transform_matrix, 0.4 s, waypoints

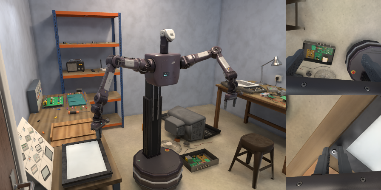R 215 -681 812, 0 1 -100, 57 -82 0, 14. L 439 455 897, 0 0 -100, 0 -100 0, 110. Base. Camera 1491 -1095 1525, -82 50 -29, 52 85 0
right matrix: 0.823 0.569 0.000 0.215 0.569 -0.823 0.006 -0.681 0.003 -0.005 -1.000 0.812; gripper: 0.014
left matrix: 1.000 0.000 -0.002 0.439 0.000 -1.000 0.000 0.455 -0.002 0.000 -1.000 0.897; gripper: 0.110
base: 0.000 0.000 0.000

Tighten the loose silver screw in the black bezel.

right matrix: 0.998 -0.060 0.002 0.215 -0.060 -0.998 0.006 -0.682 0.001 -0.006 -1.000 0.812; gripper: 0.000
